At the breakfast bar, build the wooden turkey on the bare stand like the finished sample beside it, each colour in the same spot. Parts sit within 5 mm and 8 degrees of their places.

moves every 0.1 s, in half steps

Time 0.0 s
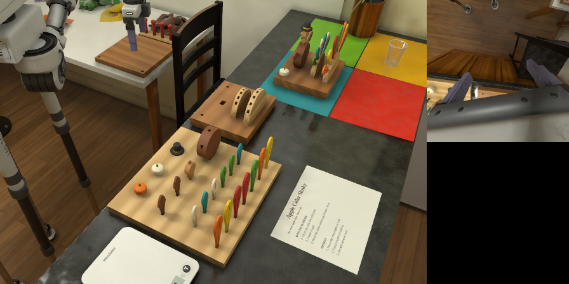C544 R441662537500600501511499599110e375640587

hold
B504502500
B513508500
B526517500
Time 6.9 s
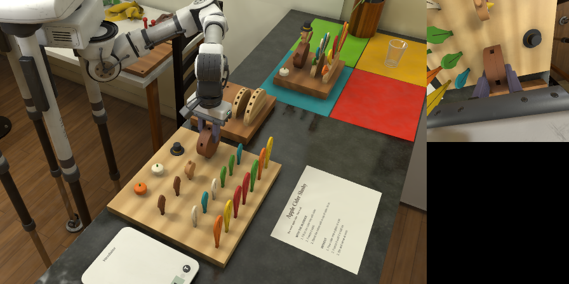C544 R498691454501600500413501549029e495642545

R505452532
R510454561
R515464591
R519474606
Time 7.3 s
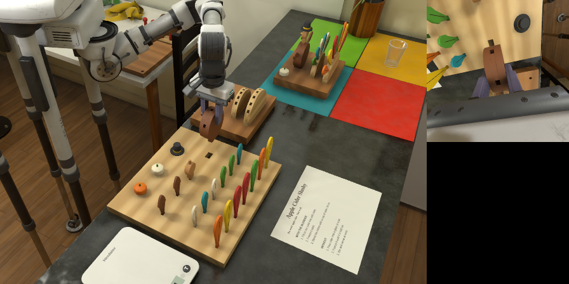C544 R500682466501600500413501549029e491639555

R519480608
R519486608
R520490610
R518498613
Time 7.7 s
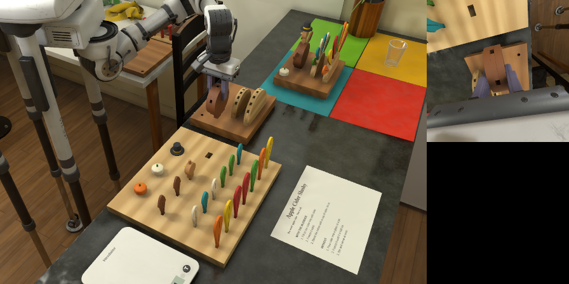C544 R505679489501600500413501549029e481643574

R520504608500498500500e432502576
R520514600e433498565
R516520587e446510552
R509526557
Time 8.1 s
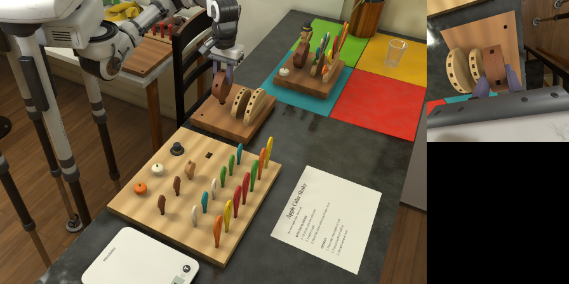C544 R509681510501600500412501548029e469645589

R505524528
R502514508
R500504502
hold
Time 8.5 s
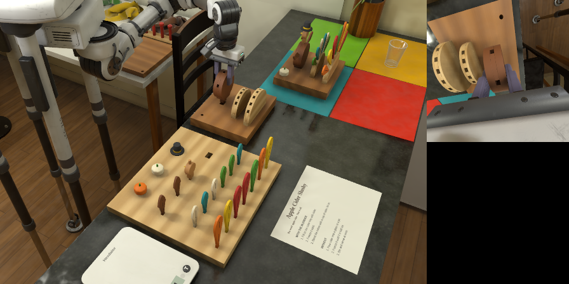C544 R510685514501600500412501548029e467648591

hold
hold
R500502498
R500504498
R498506500
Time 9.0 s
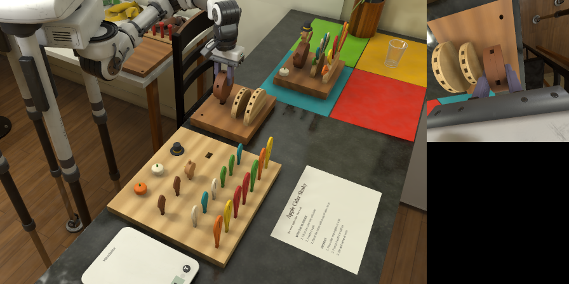C544 R510685514501600500412501548029e467648591

R498508500
R500510500
R500510500
R500508500
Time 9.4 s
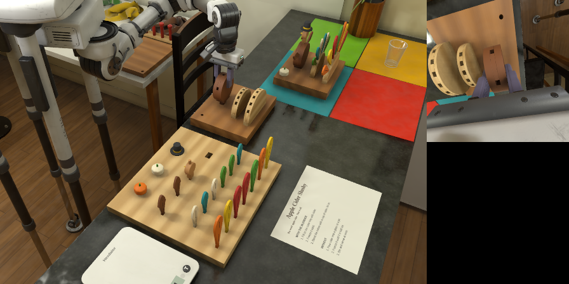C544 R509688514501600500412501548029e467649591

R500508500
R500508500
R500510500
R500510500
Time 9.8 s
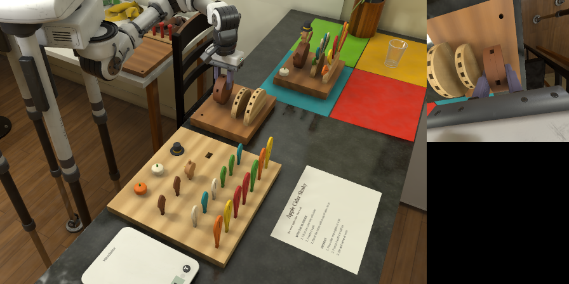C544 R509690514501600500412501548029e467650592

R500508500
R500508500
R500508500
R500506500
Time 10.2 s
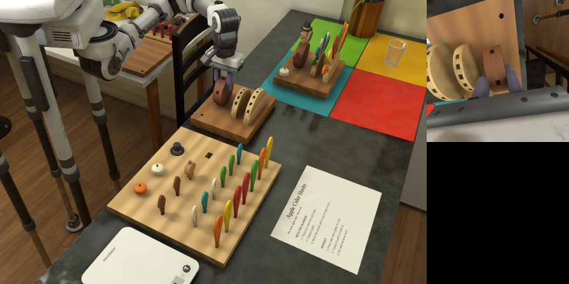C544 R510691514501600500412501548029e467651592

hold
hold
R500502500500500500518
hold
hold
